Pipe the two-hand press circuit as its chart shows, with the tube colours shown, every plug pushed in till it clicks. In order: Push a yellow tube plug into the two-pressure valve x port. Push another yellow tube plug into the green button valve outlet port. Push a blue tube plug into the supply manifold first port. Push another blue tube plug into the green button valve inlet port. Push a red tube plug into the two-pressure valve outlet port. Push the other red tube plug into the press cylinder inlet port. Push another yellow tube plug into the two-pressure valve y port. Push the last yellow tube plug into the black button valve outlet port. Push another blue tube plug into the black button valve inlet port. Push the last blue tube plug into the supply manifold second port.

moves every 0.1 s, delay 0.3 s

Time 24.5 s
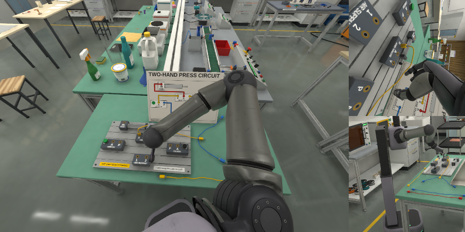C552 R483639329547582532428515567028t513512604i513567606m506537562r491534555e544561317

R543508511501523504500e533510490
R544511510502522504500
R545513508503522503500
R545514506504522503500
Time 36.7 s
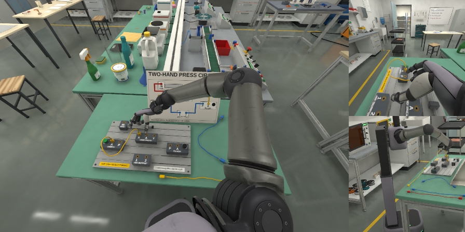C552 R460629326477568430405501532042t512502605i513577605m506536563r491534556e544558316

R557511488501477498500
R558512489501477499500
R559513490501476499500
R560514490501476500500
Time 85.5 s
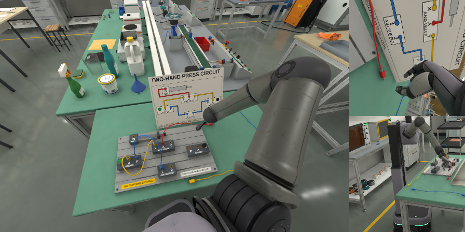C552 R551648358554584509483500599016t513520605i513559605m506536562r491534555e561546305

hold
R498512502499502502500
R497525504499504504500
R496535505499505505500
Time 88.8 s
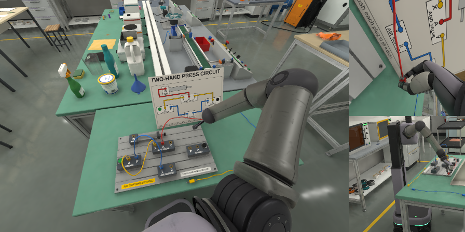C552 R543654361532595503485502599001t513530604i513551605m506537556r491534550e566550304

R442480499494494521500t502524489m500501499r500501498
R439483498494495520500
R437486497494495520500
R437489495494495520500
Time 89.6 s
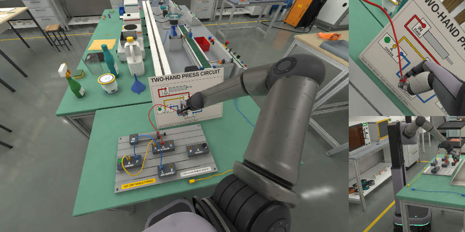C552 R503641360484598490471505596001t513530604i513551605m506538553r491536547e556545307

R438499486494496520500
R439501484494495521500
R441503481494495521500
R444505480493496521500
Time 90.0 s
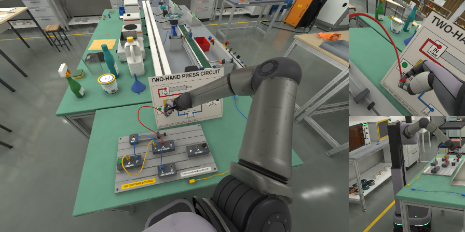C552 R480639356463591482465505594001t513531604i513551605m506538553r491536547e553552312

R449507478493497521500
R453509476492497521500
R460511475493498520500
R468513476493499519500
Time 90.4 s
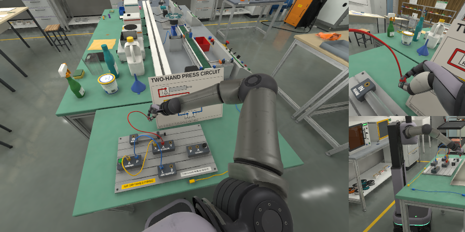C552 R459640349444578472459503591001t513531604i513551605m506538553r491536547e552569316

R478514480494500515500
R488515486496501511500
R493512491498501507500
R497508494
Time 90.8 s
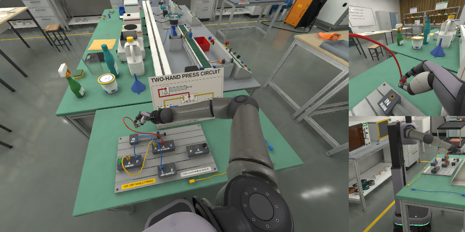C552 R445644341429560464456501590001t512531604i513551605m506538553r491536547e552590315

hold
hold
hold
hold
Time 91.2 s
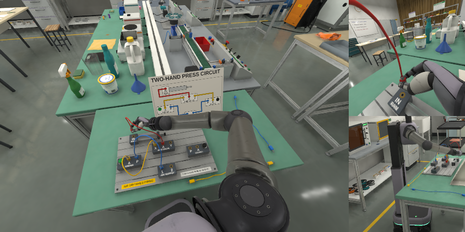C552 R442647338424553463456500590001t512531604i513551605m506538553r491536547e552598313

R499502497501500498500
R499504494501500497500
R499505491501500496500t504524489r500501500
R499505491501500496500
R500505493
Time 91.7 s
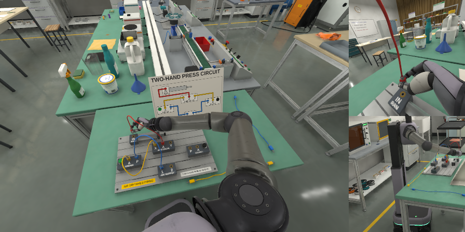C552 R442648337424554463456500590001t512531604i513551605m506538553r491536547e552598313

R500505496501499498500
R500506498
R499506499
hold
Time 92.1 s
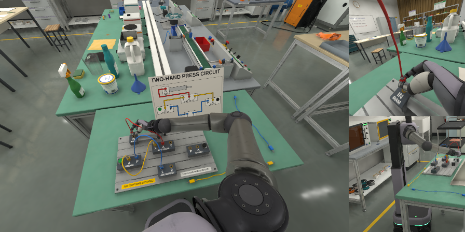C552 R442650335426557464456501590001t513530604i513551605m506538553r491536547e552599313

hold
hold
R500504498t503525488i505473486
R500507498t504527487i506472485
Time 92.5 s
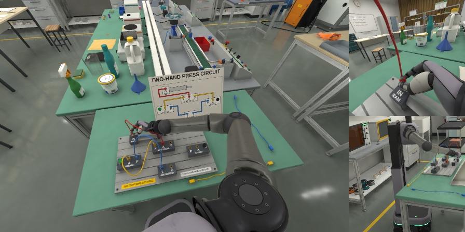C552 R442652335427557463456501590001t513530604i513551605m506538553r491536547e551599313

R501510498
R501511498
R501511497
R501511497
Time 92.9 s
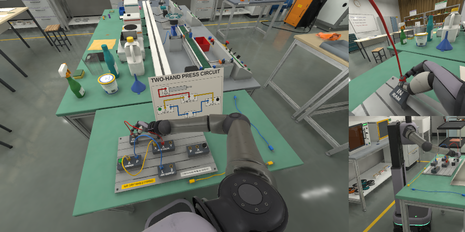C552 R442653335427557463456501590001t514531604i513551605m506538553r491536547e551601312

R501511497
R501511496
Rt500527487
R500509495
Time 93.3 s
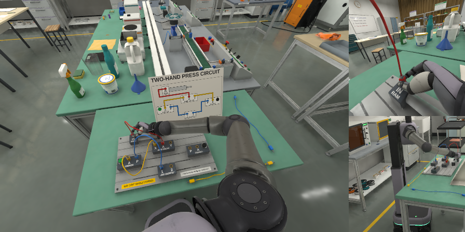C552 R442654335426557464456500590001t516531604i513551605m506538553r491536547e551602312

hold
hold
Rt499525487i506470484
hold
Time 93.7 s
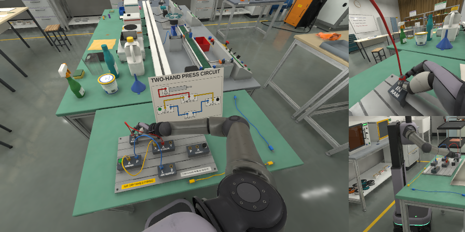C552 R443655335426557464456500590000t516532604i513552605m506538553r491536547e551603311

hold
R500503497t499513495i503484494
R499500499t500500501i500499500
R499499500t500498500i499501500
R499498500t500497500i499502500
R500497500t500497499i500503499
R503496502t499491500i500507500m500500502r500499502
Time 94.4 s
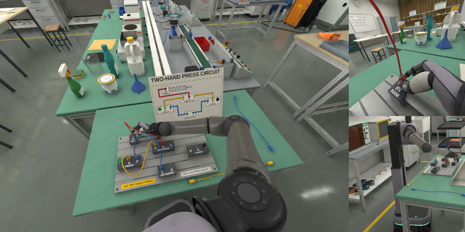C552 R443655335427557463456501590003t516530605i514553606m506538553r491536547e551602312

R507494503t498484500i500514500m500500505r500499504
R510493505t497486500i499511500r500499504
R512490505m499500505r500499505
R513486506t498496500m499499504r500499504
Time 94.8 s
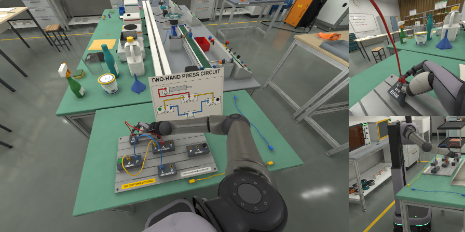C552 R444654336427557463456501590015t515521604i513561605m506537555r491536549e552600312

R516481507500501499500m500499504r500499504
R519476508501503499500
R524471506502505497500e527479493
R528468502502507496500e531480489
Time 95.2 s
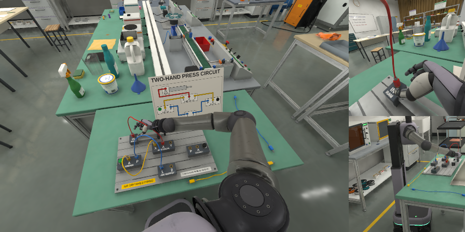C552 R448650338427558463456501590027t513512604i512567605m505537561r492534554e556595312

R527469498502507495500
R523472497502507496500
R517477498501505497500
R512483500
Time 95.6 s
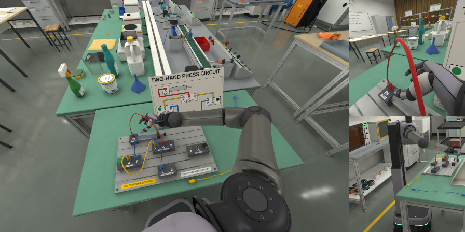C552 R457639340427561470463501593028t513512604i512567605m506536562r492534555e565587309

R507489501
hold
R500498499500500500500
hold
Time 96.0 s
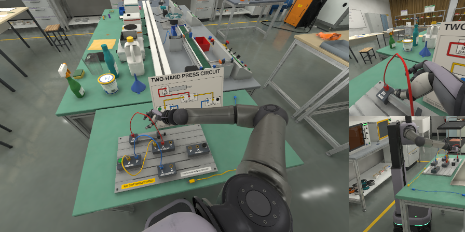C552 R463633340427563474467501594028t513512604i512567605m506536562r492534555e570583307

hold
hold
B499498501
B495492502
B489483505
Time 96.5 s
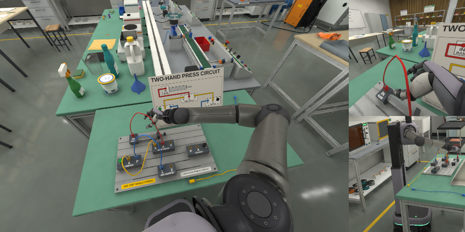C552 R463633340427563474467501594028t513512604i512567605m506536562r492534555e570583307

B484474508
B480466510
B475458512
B471452513
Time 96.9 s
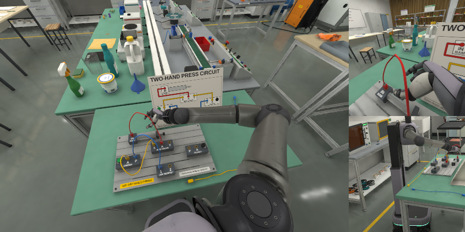C552 R464633340427564474467501594028t513512604i512567605m506536562r492534555e574583307

B469448515
B468445516
B466443516
B466443516
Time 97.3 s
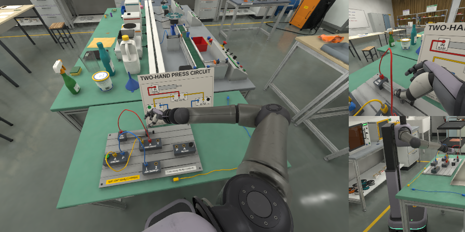C552 R463633340427563474467501594028t513512604i512567605m506536562r492534555e574583307

B466444517
B468446516
B470450514
B474455513
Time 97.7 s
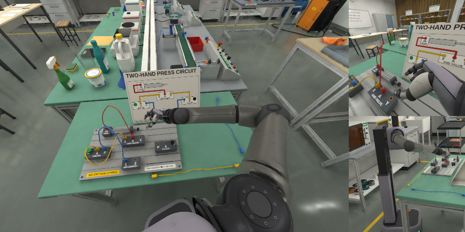C552 R463633340427563474467501594028t513512604i512567605m506536562r492534555e573583307

B477462511
B482470509
B486478507
B492486504
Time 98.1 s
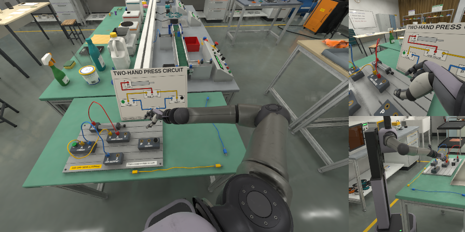C552 R462632340427563474467501594028t513512604i512567605m506536562r492534555e571583307

hold
hold
hold
hold
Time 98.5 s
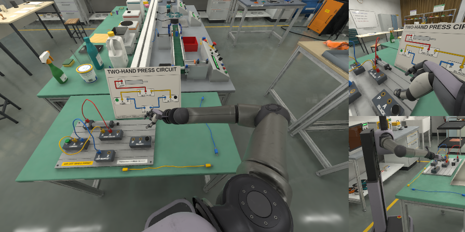C552 R462632340427563474467501594028t513512604i512567605m506536562r492534555e569583307

hold
R498500492500501500500t500505500i500495500
R493502485501502500500
R489507477502504501500t500505500i500495500
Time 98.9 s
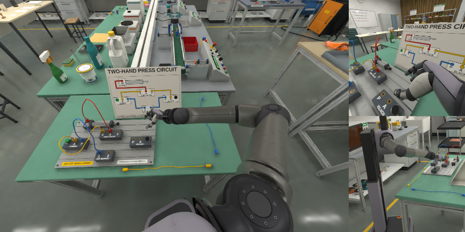C552 R463633340427563474467501594028t513512604i512567605m506536562r492534555e570583307

R486512472502506502500t500504500i500495500
R484519467503508502500t500502500i500498500
R482524462503509501500t501511498i502488498m500500499r500500499
R481528457502509500500t500502500i500497500m499500500r500499500
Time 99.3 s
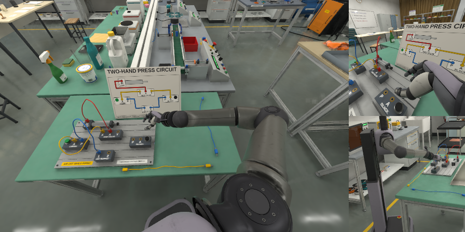C552 R461634335426564477470500595020t513517604i512562605m506536562r492534555e570588306

R481529453502509499500t500512497i501488497m500500499r500500499
R482529451501509498500t499496501i499505501m500500501r500500501e474542496
R484528450500509497500
R487525452499508496500
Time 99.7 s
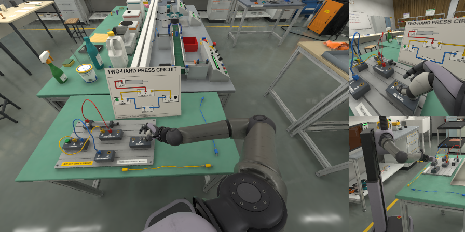C552 R455643322424564486480497598010t513523604i513555605m505536562r492534555e564600306

R490521455499507496500
R492518461499506496500
R493516468498505496500
R494514477
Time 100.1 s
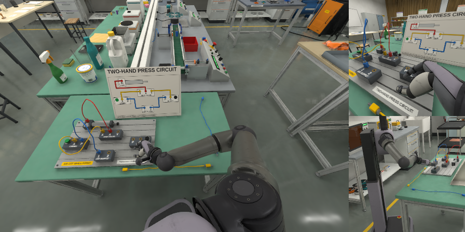C552 R450652306425566494490498599015t512520604i513559605m505536562r492534556e555613304

R494513485499502498500
R496509493
hold
hold
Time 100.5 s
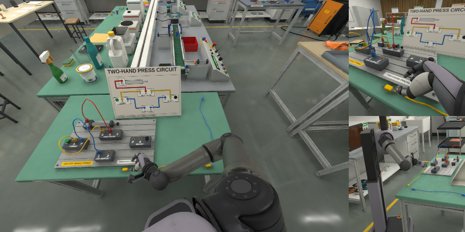C552 R448658296428569497495500600016t512519604i513559605m505536562r492534556e549620302

hold
R499500499
hold
R494501497e497505497
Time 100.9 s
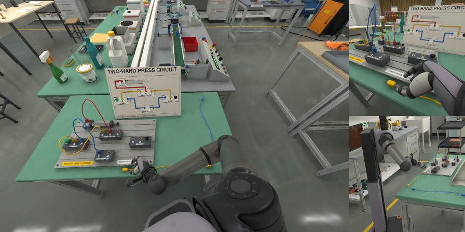C552 R447660295428569497496500600016t512519604i513559605m505536562r492534556e548621301

R486504494
R480507492
R479510493
R483511495
R489509497
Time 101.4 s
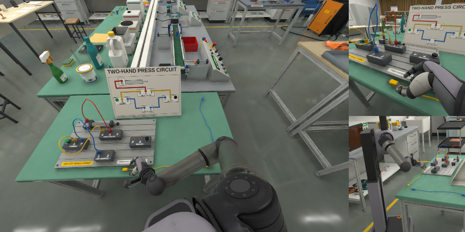C552 R443661293428569497496500600016t512519604i513559605m505536562r492534556e544623300

R494507497
R497507497
R499508496
R500508495
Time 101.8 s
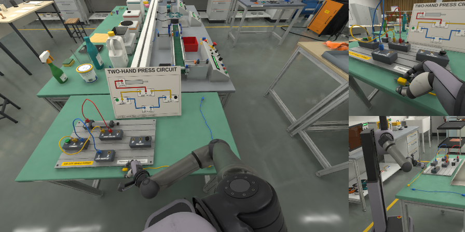C552 R439665292428569497496500600016t512519604i513559605m505536562r492534556e539625299

R500505496
hold
hold
R499500499
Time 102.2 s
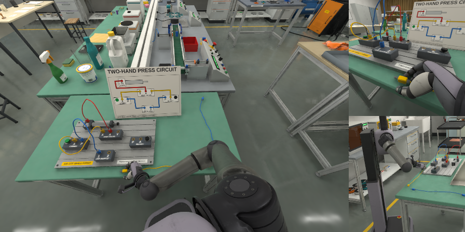C552 R439667291428569497496500600016t512519604i513559605m505536562r492534556e539626299

hold
Ri500499500
hold
hold
R499501500
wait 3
R500501501t500505500i499496500
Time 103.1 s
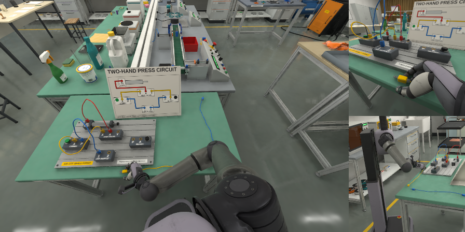C552 R439667291428569497496500600016t512519605i513559605m505536562r492534556e539626298

R500501503i500495500
R500501503499500499500t501505500i500495500
Rt500502500i500494500
Rt500500499i500494500
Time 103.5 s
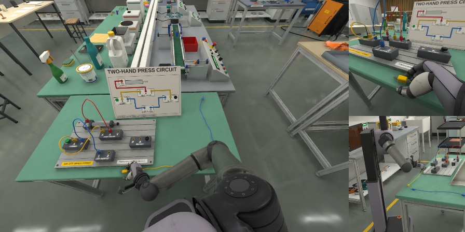C552 R439667291428569497496499600013t512521605i513558606m505536562r492534556e539626299

Ri500493500
Ri500493500
Ri501493499
Rt500500501i501492499
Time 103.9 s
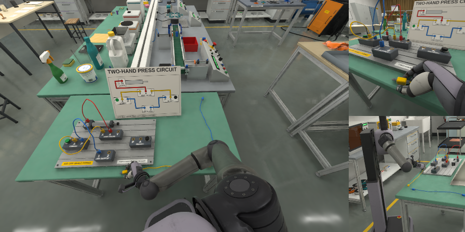C552 R439667291428570497496500600010t512521605i513552606m505536562r492534556e539626299

Ri501495499
Rt501508498i501493497m500501499r500500499
Rt501512497i501492496m500500498r500500497
Rt502515496i502490496m500500497
